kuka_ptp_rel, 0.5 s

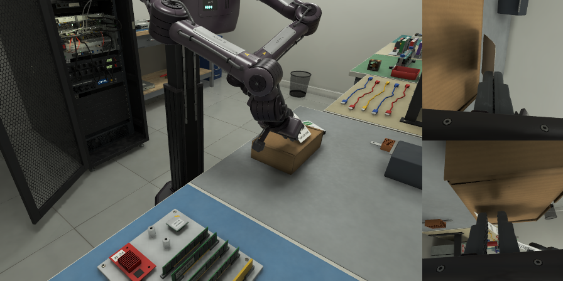R joints 72 24 -94 47 -59 42 16, 582 -82 104, -13 72 -69, -98 -18 0, 12. L joints 68 10 -120 96 25 -95 10, 510 -24 139, 89 17 -42, 42 8 91, 0. Torso joints 859. Base. Camera 1017 -733 520, -67 54 -50, 63 78 0

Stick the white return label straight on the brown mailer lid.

R: PTP_REL {A1 -0.79, A2 -0.67, A3 1.25, A4 1.14, A5 0.61, A6 -1.94, A7 1.30}
L: PTP_REL {A1 -2.41, A2 -3.28, A3 -4.34, A4 -4.46, A5 0.82, A6 0.60, A7 3.87}
L: GRIP(0.3)
